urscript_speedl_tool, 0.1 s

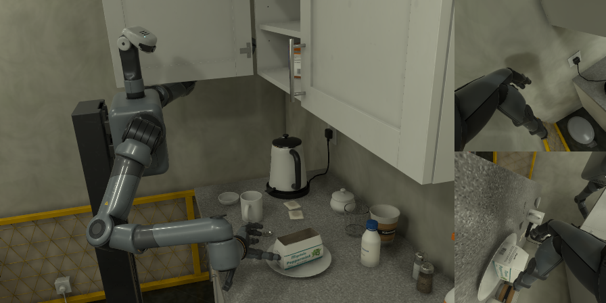R 63 692 1012, 83 41 37, -41 1 91, 96, tips 16 -13 122, 29 106 124, 6 107 125, -18 107 121. L 122 312 1890, 0 100 0, -98 0 -19, 96, tips 17 13 122, 29 -106 124, 6 -107 125, -18 -107 121. Camera 783, -3 36 93, 100 7 0

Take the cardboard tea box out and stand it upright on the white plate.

speedl(in_tool([-0.069, -0.001, -0.122, 0.00, 0.00, 0.00]), a=5) # right
rq_move(0) # right
set_thumb([0.000, 0.000, 0.000]) # right
set_index([0.000, 0.000, 0.000]) # right
set_middle([0.000, 0.000, 0.000]) # right
set_ring([0.000, 0.000, 0.000]) # right
speedl(in_tool([0.000, 0.000, 0.000, 0.00, 0.00, 0.00]), a=5) # left
rq_move(0) # left
set_thumb([0.000, 0.000, 0.000]) # left
set_index([0.000, 0.000, 0.000]) # left
set_middle([0.000, 0.000, 0.000]) # left
set_ring([0.000, 0.000, 0.000]) # left
